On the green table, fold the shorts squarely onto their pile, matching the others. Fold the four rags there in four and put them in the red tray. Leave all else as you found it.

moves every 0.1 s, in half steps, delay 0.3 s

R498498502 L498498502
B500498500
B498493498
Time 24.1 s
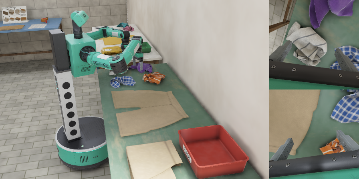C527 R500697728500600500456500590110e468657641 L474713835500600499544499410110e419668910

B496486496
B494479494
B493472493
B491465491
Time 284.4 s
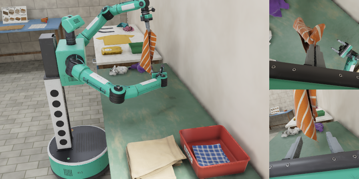C527 R536698718486501599599500514060e466695612 L525636773516598489556482419003e436605824

R496500502 L498498502492462503500
R496500504 L496498502489464505500e501498494
R496500504 L496498502489464507500
R494500501502500500500 L498498502489464507500
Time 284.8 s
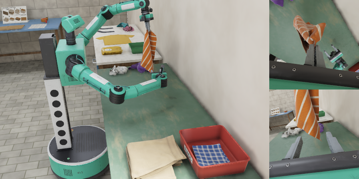C527 R536699718486500599599500514060e466696612 L525636773516598488577480439003e436604824

L498498502487464505500
R496500502 L496498504487464505500
R496500504502500500500 L496498504487464505500e509514513
L496498504487464507500
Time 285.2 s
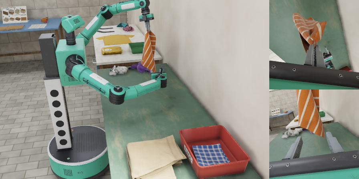C527 R535699718486499599599500514060e465697612 L525636773515598484591480463003e435603824

L498500502485464506500
R496498502 L498498502487464507500
R496498502502500500500 L496498502489468505500
R496498502 L496498502492474503500e507514513
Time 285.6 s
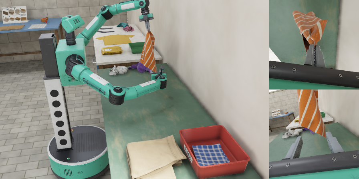C527 R535700718486498599599500514060e465698612 L525636773515596479598482490003e435605827

L498498502492480503500
R498498502 L498500502494486503500
L498498502
hold
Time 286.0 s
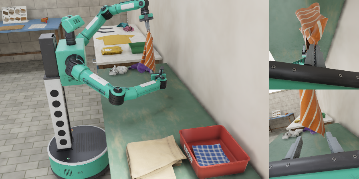C527 R535700718486497599599500514060e465698612 L525636773517595475598485510003e435606830

R496498502
L496498502500498500500
hold
hold
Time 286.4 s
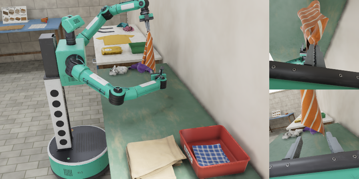C527 R535700718486497599599500514060e465698612 L525636773517595475598486513003e435606830

hold
hold
hold
hold
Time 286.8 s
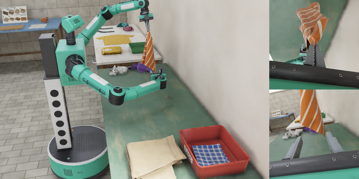C527 R535700718486497599599500514060e465698612 L525636773517595475598487514003e435606830

hold
hold
hold
hold
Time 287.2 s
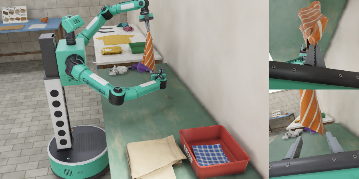C527 R535700718486497599599500514060e465698612 L525636773517595475598487514003e435606830

hold
hold
hold
hold
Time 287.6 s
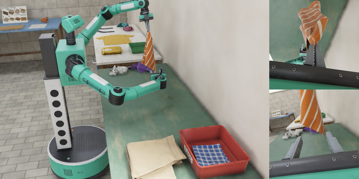C527 R535700718486497599599500514060e465698612 L525636773517595475598487514003e435606830

hold
hold
hold
hold
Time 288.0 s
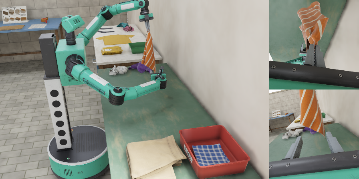C527 R535700718486497599599500514060e465698612 L525636773517595475598487514003e435606830

hold
hold
hold
hold
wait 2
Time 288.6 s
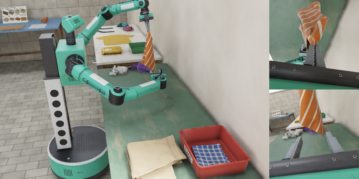C527 R535700718486497599599500514060e465698612 L525636773517595475598487514003e435606830

L498498504504500500500
L498498504510500501500
L498500504516498504500
L497500506522498505500
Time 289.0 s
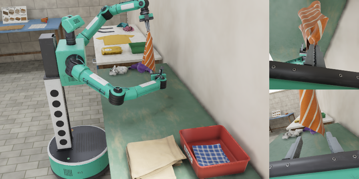C527 R535700718486497599599500514060e465698612 L525636774517596476598487514003e435606829

L497502508528498505500
L497502510531500508500
L499502510533498508500
L499502510533498508500
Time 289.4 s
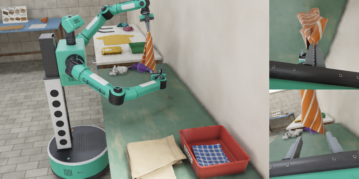C527 R535700718486497599599500514060e465698612 L525636774514599490598488513003e436604822

L499502510533498508500e518500436
L499502510533498508500e518502436
L497500510533498508500e517508438
L497502510533498508500e519512440
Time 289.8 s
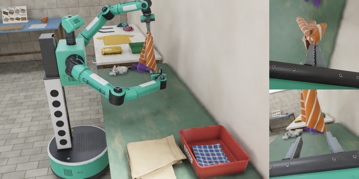C527 R535700718486497599599500514060e465698612 L526637776508599514599491511003e439603810

L499502512531498508500
L499502512533498508500
L497502512533498508500
L497502510533498508500
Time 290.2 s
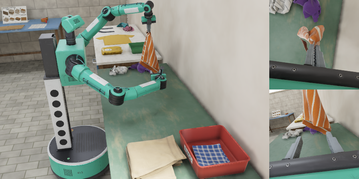C527 R535700718486497599599500514060e465698612 L526638778502593537599494510003e442604799

L497500510533498508500
L497500508531500508500
L497502510529500507500e515524453
L497502510525498507500e511522455
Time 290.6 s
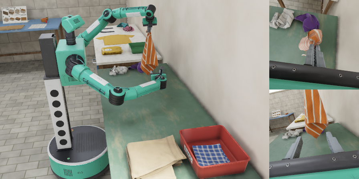C527 R535700718486497599599500514060e465698612 L526638780496581558599497511003e445607790

L497500508520498504500e508518463
L498498504512500503500e507514475
L496498504506500503500
L496500504502500500500
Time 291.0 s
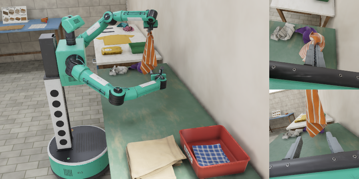C527 R535700718486497599599500514060e465698612 L527639781492569572599500511003e446609782

hold
hold
L496498502
hold
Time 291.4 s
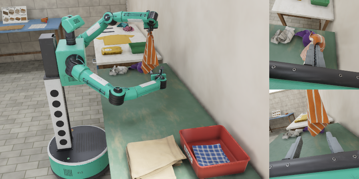C527 R535700718486497599599500514060e465698612 L527639781492567574599500511003e446609781

hold
L496500504
hold
hold
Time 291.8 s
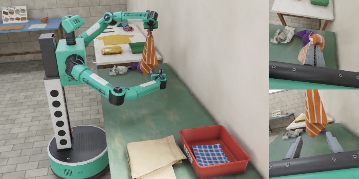C527 R535700718486497599599500514060e465698612 L527639781492567574599500511003e446609781

hold
hold
hold
hold
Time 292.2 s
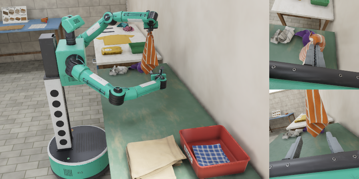C527 R535700718486497599599500514060e465698612 L526639781492567574599500511003e446609781

hold
hold
hold
hold
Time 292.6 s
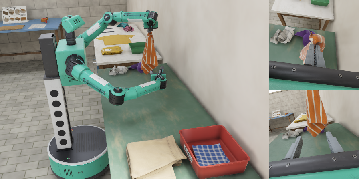C527 R535700718486497599599500514060e465698612 L526639781492567574599500511003e446609781

hold
hold
hold
hold
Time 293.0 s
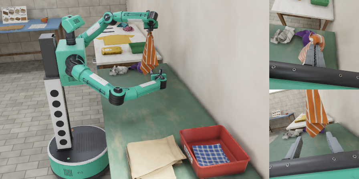C527 R535700718486497599599500514060e465698612 L526639781492567574599500511003e446609781

hold
hold
hold
hold
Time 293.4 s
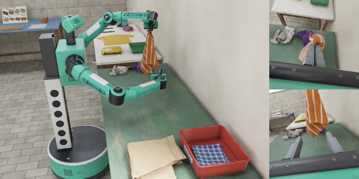C527 R535700718486497599599500514060e465698612 L526639781492567574599500511003e446609781

hold
hold
hold
hold
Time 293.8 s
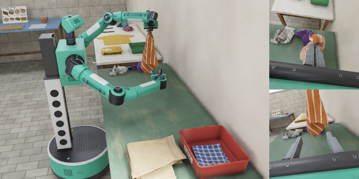C527 R535700718486497599599500514060e465698612 L526639781492567574599500511003e446609781

hold
hold
hold
hold
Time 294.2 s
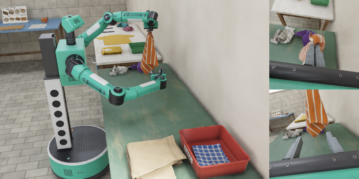C527 R535700718486497599599500514060e465698612 L526639781492567574599500511003e446609781

hold
hold
hold
hold
